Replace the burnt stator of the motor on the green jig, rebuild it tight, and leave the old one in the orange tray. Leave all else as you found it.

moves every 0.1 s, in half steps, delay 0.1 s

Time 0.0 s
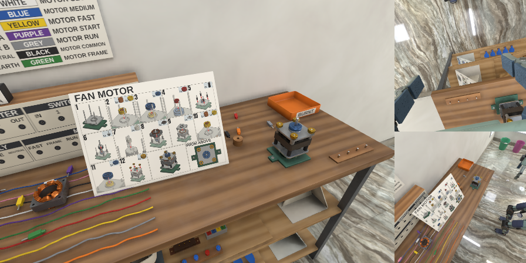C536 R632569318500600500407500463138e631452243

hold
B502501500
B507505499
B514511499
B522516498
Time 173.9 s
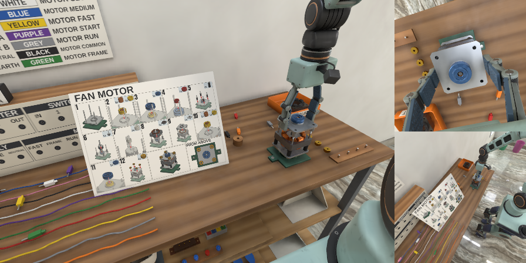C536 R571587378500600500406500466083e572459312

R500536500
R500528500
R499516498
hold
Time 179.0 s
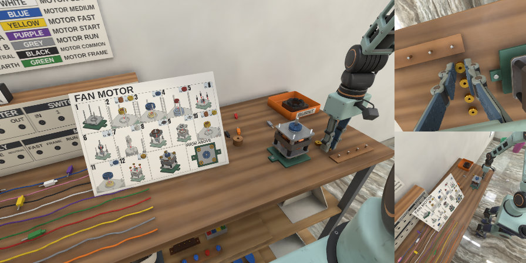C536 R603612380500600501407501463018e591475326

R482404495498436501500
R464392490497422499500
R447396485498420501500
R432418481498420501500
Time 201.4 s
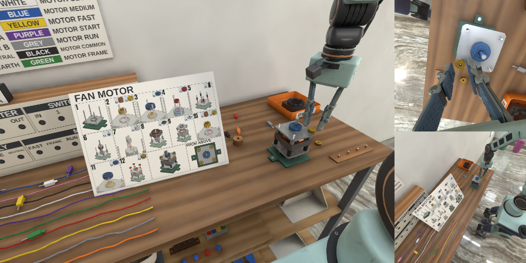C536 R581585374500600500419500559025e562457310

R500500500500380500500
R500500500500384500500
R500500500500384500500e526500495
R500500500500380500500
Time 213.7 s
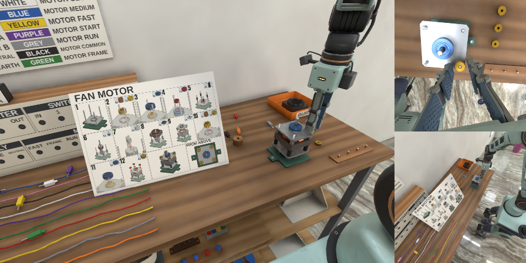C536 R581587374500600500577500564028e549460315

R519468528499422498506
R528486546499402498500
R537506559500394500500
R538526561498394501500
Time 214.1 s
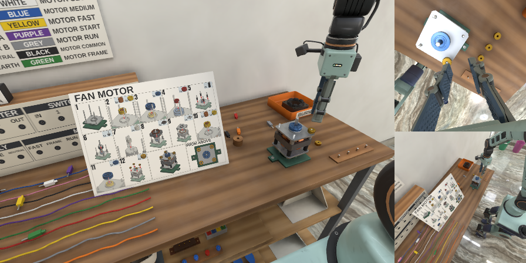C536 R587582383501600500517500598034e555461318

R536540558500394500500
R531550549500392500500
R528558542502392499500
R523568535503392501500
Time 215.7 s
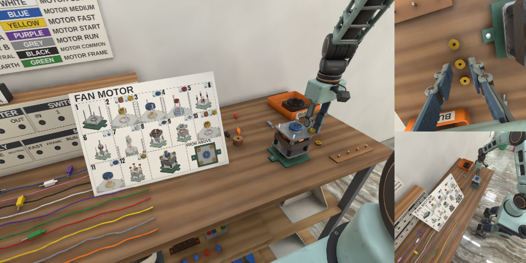C536 R596611398501600500406501465030e579480337

R502526499
R500520500500502500480
hold
hold
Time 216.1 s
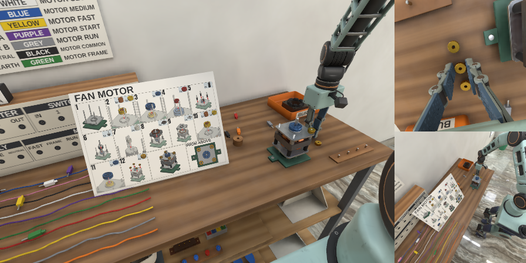C536 R597616398501600500406500466019e579482339

hold
hold
hold
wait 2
R500476500500496500500
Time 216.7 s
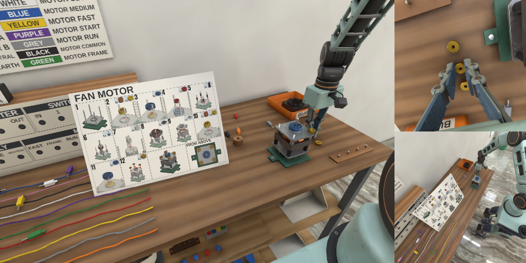C536 R597616398501600500406501466017e579482339

R499448498500488500500
R491416494500466500500
R479398490500446500500
R460386483498438501500
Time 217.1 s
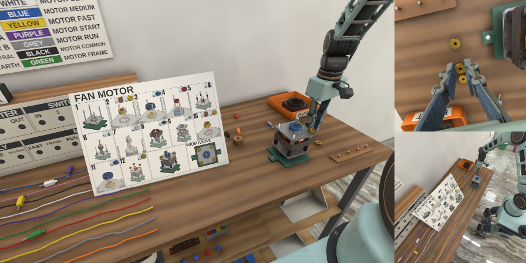C536 R596605398501600501411501455017e579477334

R440392475498436501500
R417406466498434501500
R403426459497434499500
R399456457497436499500
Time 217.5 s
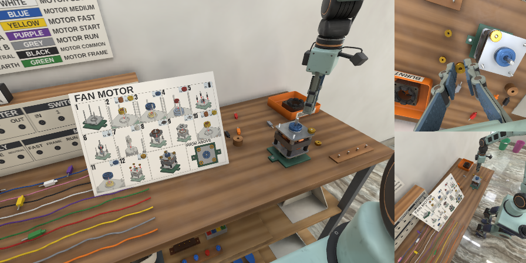C536 R583582393500600501442501419017e574464319

R400484459498436501500e479478466
R423520468498436501500e495494489
R451544480498440501500
R477546491498458501500
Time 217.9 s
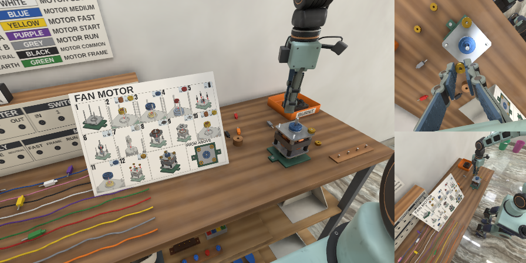C536 R563578384501600501487501401017e569459312

R493532497499478503500
R499516498501490502500
hold
hold
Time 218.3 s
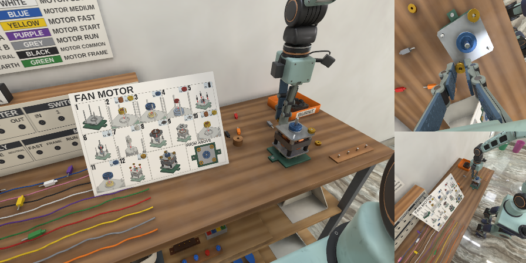C536 R560586383500600500509500400017e570461315

R498502501
R499504503
R501508502
R500512500
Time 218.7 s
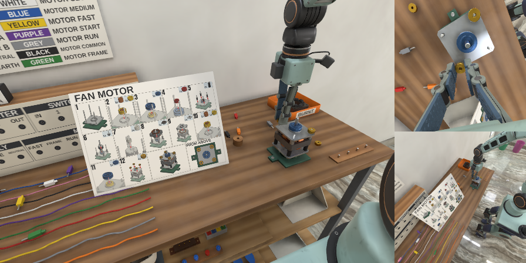C536 R560586383500600500509500400017e570461315

hold
R500504500
hold
hold
R500504500
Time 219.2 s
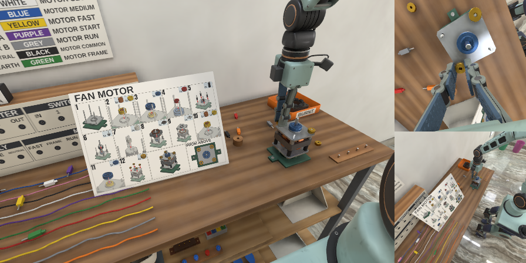C536 R560588383500600500509500400017e570461316

R500510500500508500500
R500508500500550500500
R500502500500596500500
R500500500500614500500
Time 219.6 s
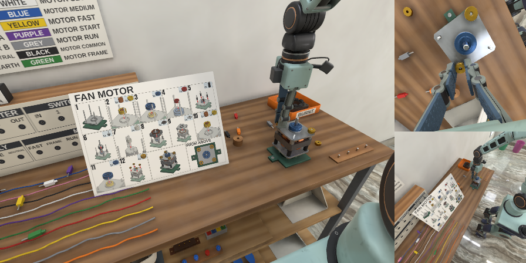C536 R560589383500600500493500400017e569462317

R500500500500618500500
R500500500500618500500
R500500500500620500500
R500500500500620500500
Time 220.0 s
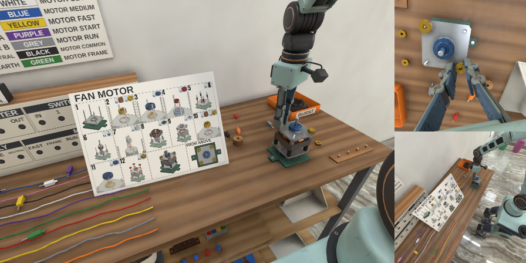C536 R560589383500600500413500451017e561461317

R500500500500620500500
R500500500500620500500
R500500500500620500500
R501500502502620499500
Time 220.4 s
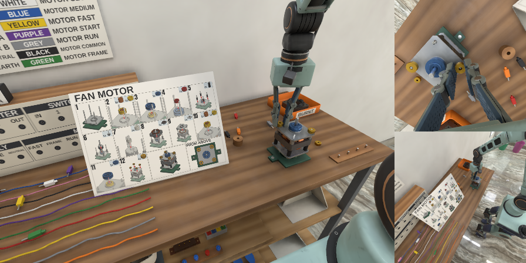C536 R560589383500600500404500528017e557461317

R501500502502620499500
R501500502500616500500
R501500502500618500500
R501500502502618499500
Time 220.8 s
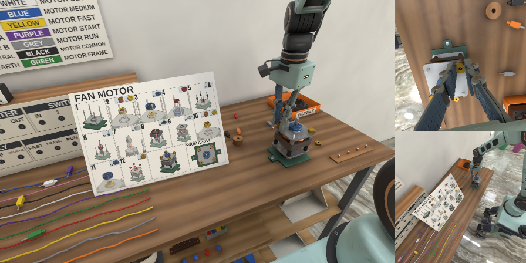C536 R560589383500600500463500593017e551461318

R501500502502620499500
R503500501502620499500
R502500499502616499500e478502500
R502500499502604499500
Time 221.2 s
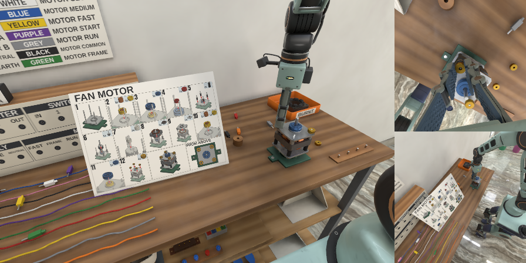C536 R560589383500600500548500588017e545462318

R502500499500582500515
R500500500500548500508
R500500500500516500500
hold
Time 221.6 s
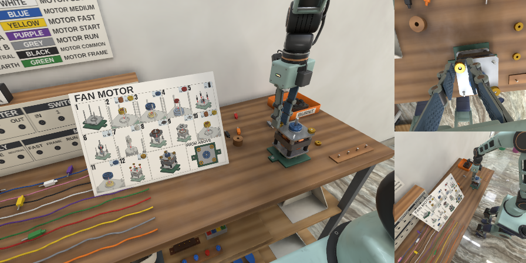C536 R560589383500600500590500544026e542462318

R500498500499492498500
R500494500501450497500
R499488498500404500500
R502486499500382500500
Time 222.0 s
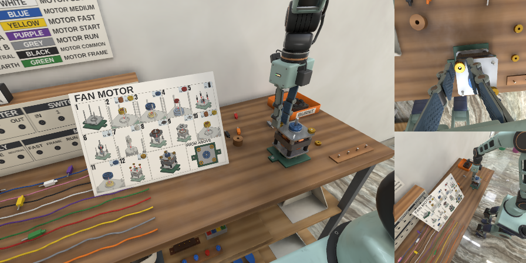C536 R560589383501600500583499556026e542462318

R500486500500380500500
R500490500500382500500
R500494500500380500500
R500496500500380500500
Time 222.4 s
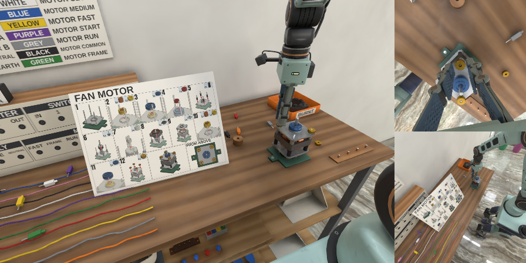C536 R560586383501600501508499600026e549460316

R500498500500382500500
R500500500497384499500
R500502500497384499500
R500502500500382500500
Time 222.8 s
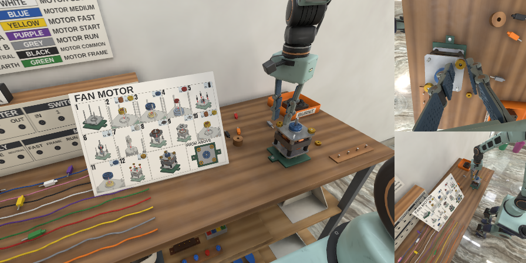C536 R560585383500600500427500568026e554459315

R500500500500380500500
R500498500500380500500
R500500500500382500500
R500500500500380500500
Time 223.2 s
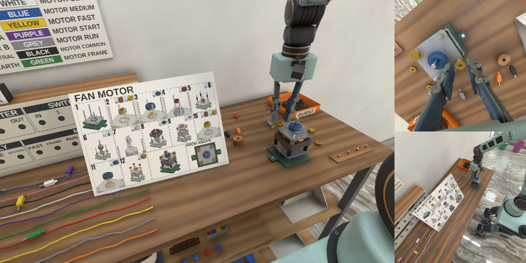C536 R560585383500600500403501475026e560459315

R500502500500380500500
R500508500500382500500
R500514500500380500500
R500516500499382498500
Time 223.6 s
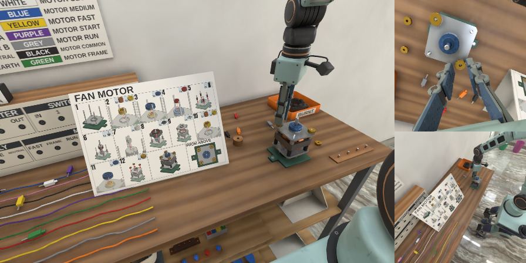C536 R560586383500600501450501413026e564460315

R500516500500388500500
R500510500500430500500
R500504500500474500483
hold
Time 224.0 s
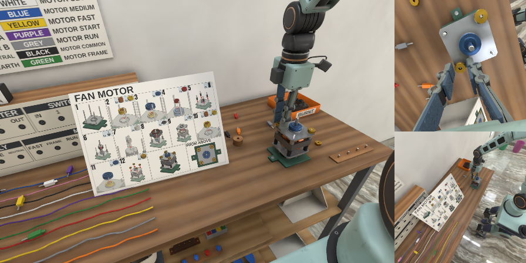C536 R560589383500600500522500402026e569461317

hold
hold
hold
hold
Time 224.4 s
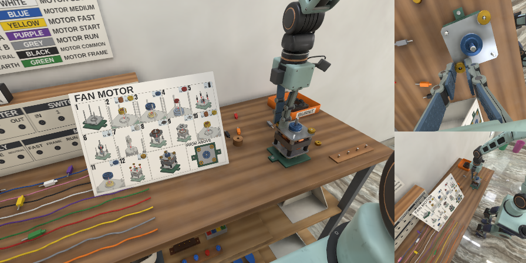C536 R560589383500600500524500403019e569462317

R500500500500508500500
R500500500500550500500
R500500500500594500500
R500500500500614500500e480498499
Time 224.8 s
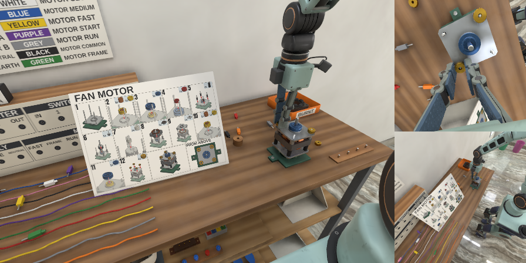C536 R560589383500600500508500400019e568461317

R500500500500618500500
R500500500500620500500
R500500500500622500500
R500500500500618500500
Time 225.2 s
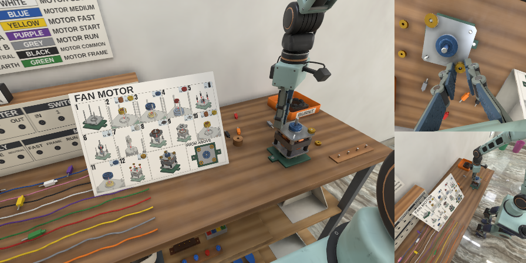C536 R560589383500600500428500431019e563461317

R500498500500618500500
R500498500500618500500
R500498500500620500500
R500498500502618499500
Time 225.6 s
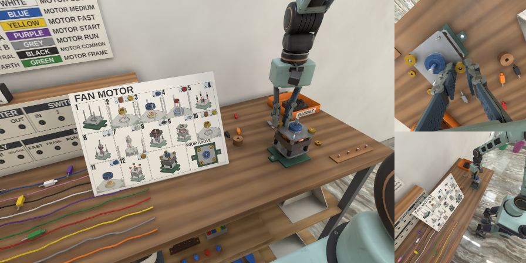C536 R560589383500600500403500524019e555461318

R500498500502616499500
R500498500500620500500
R500498500500620500500
R500498500500620500500
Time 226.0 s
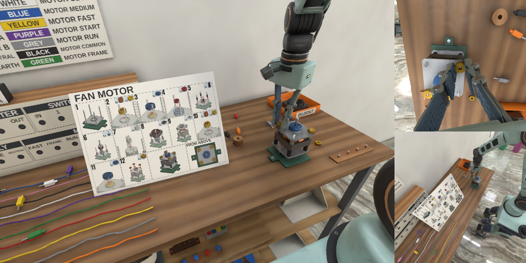C536 R560589383500600500448500585019e551461318

R500498500500620500500
R500498500502620499500
R500498500502620499500
R500498500500618500500
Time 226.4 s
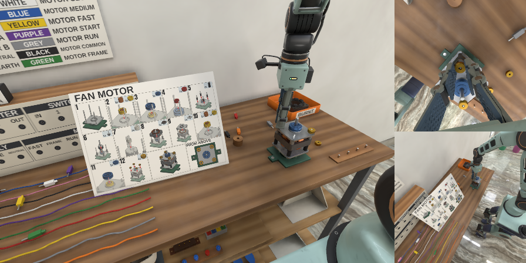C536 R560589383500600500544500590019e543462318

R500498500500612500500
R500498500502570499500
R500498500500528500515
R500498500500504500507
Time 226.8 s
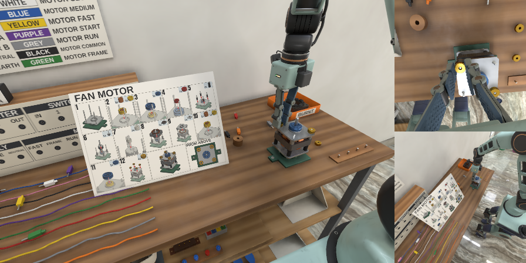C536 R560589383500600500589500546019e539463318

hold
hold
hold
hold
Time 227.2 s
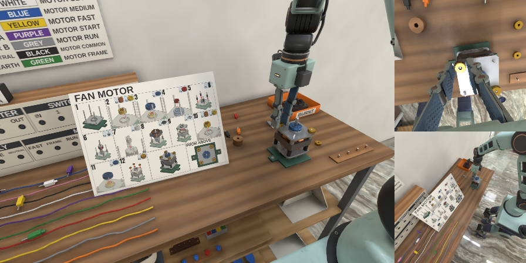C536 R560589383500600500590500544026e539463318

R500494500500450500500
R500488500499400498500
R503484501500382500500
R500486500500382500500
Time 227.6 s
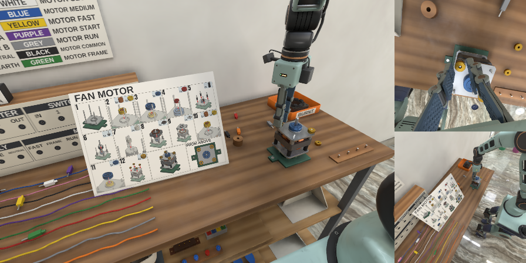C536 R560587383501600500560500580026e542462317

R500490500500380500500
R500494500500382500500
R500496500500380500500
R500498500500384500500
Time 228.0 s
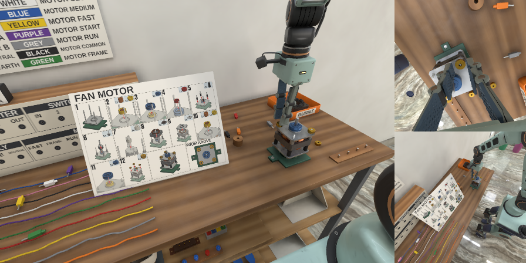C536 R560585383500600500474500596026e548460316

R500500500500384500500
R500500500498382501500
R500500500499382498500
R500500500500380500500
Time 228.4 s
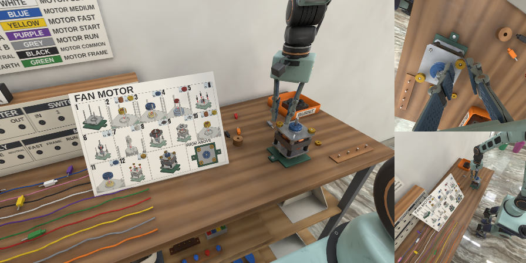C536 R560585383500600500409500540026e553460315

R500500500500382500500
R500500500500380500500
R500500500500382500500
R500502500499380498500
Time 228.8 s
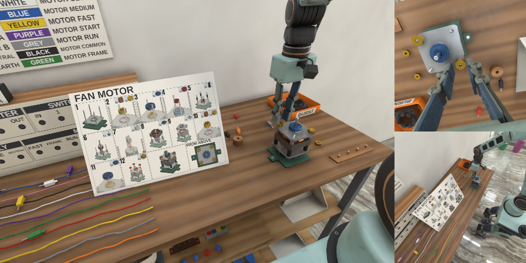C536 R560585383500600501412500453026e558459315

R500508500499382498500e531504506
R500514500500382500500
R502518499498380501500
R500516500500388500500
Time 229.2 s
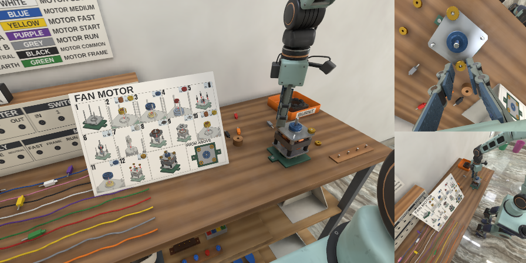C536 R560587383500600500481500402026e564460316

R498510501500430500500
R500504500500474500483
hold
hold
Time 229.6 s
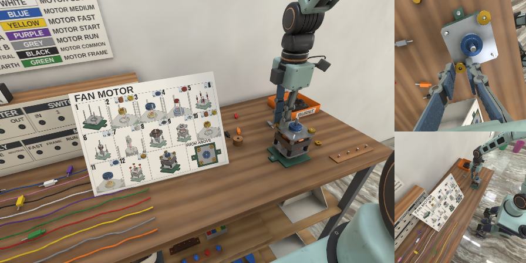C536 R560589383500600500524500403019e568462317

hold
hold
hold
R500500500500508500500
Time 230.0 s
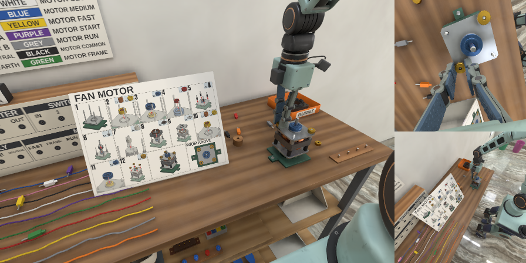C536 R560589383500600500524500403018e568462317

R500500500500550500500
R500500500500594500500
R500500500500614500500
R500500500500618500500
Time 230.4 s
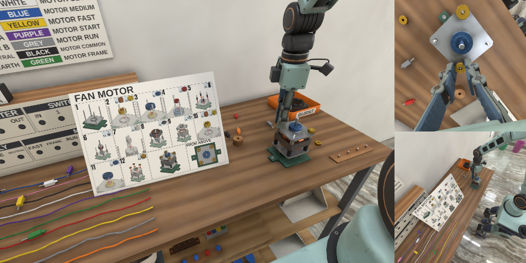C536 R560589383500600500477500403018e566461318

R500500500502620499500
R500500500502618499500
R500500500500618500500
R500500500500616500500
